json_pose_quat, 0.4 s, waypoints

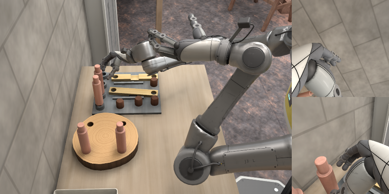R 857 -269 153, 56 39 -74, 56 -83 -1, 54, tips 13 15 134, 25 85 135, 7 85 135, -11 44 71. L 551 50 605, 57 -82 11, -81 -53 24, 104, tips 9 10 133, 25 -112 135, 6 -113 135, -11 -113 131. Camera 514 771 1024, 11 -72 -69, -99 -15 0
{"right": {"position": [0.857, -0.269, 0.153], "rotation": [0.110, -0.890, -0.274, -0.347], "gripper": 0.054, "thumb": [0.013, 0.015, 0.134], "index": [0.025, 0.085, 0.135], "middle": [0.007, 0.085, 0.135], "ring": [-0.011, 0.044, 0.071]}, "left": {"position": [0.551, 0.050, 0.605], "rotation": [0.424, 0.624, -0.234, 0.613], "gripper": 0.104, "thumb": [0.009, 0.010, 0.133], "index": [0.025, -0.112, 0.135], "middle": [0.006, -0.113, 0.135], "ring": [-0.011, -0.113, 0.131]}}

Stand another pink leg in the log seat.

{"right": {"position": [0.881, -0.253, 0.122], "rotation": [0.109, -0.890, -0.274, -0.347], "gripper": 0.041, "thumb": [0.014, 0.022, 0.134], "index": [0.025, 0.077, 0.136], "middle": [0.007, 0.077, 0.135], "ring": [-0.011, 0.044, 0.072]}, "left": {"position": [0.552, 0.051, 0.605]}}
